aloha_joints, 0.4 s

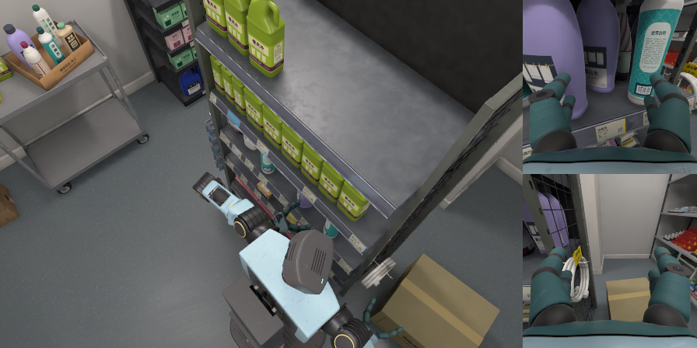R joints -47 67 -38 125 80 75 42, 290 -278 105, 100 1 0, 1 -100 0, 112, tips 19 -67 131, 19 67 130, -19 67 130, -19 -67 131. L joints -19 74 -60 121 77 63 50, 331 229 93, 94 -33 -1, -33 -94 0, 106, tips 18 62 131, 19 -61 132, -19 -61 132, -19 61 132. Torso joints 733. Base. Camera -175 -181 1655, 28 39 -88, 77 -63 -3
[-0.323, 1.293, -1.040, 2.105, 1.347, 1.099, 0.871, 0.95, 0.018, 0.062, 0.131, 0.019, -0.061, 0.132, -0.019, -0.061, 0.132, -0.019, 0.061, 0.132, -0.822, 1.178, -0.667, 2.179, 1.393, 1.307, 0.730, 1.00, 0.019, -0.067, 0.131, 0.019, 0.067, 0.130, -0.019, 0.067, 0.130, -0.019, -0.067, 0.131, 0.733, 0.000, 0.000, 0.000]

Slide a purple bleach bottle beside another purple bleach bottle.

[-0.290, 1.538, -1.021, 1.827, 1.058, 1.198, 1.464, 1.00, 0.018, 0.070, 0.128, 0.019, -0.070, 0.129, -0.019, -0.070, 0.129, -0.019, 0.070, 0.128, -0.823, 1.178, -0.667, 2.181, 1.395, 1.307, 0.729, 1.00, 0.019, -0.068, 0.131, 0.019, 0.067, 0.131, -0.019, 0.067, 0.130, -0.019, -0.067, 0.131, 0.733, 0.000, 0.000, 0.000]
